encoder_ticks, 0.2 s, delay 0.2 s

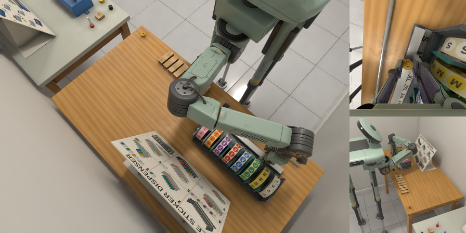R joints -4 108 -85 111 -71 88 9, 432 398 49, -1 0 -100, 96 30 -1, 23. Torso joints 584. Base. Camera 768 251 904, -22 -26 -94, -70 72 -3
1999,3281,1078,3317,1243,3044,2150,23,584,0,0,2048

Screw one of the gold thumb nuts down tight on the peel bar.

1996,3282,1076,3311,1242,3048,2724,0,584,0,0,2048
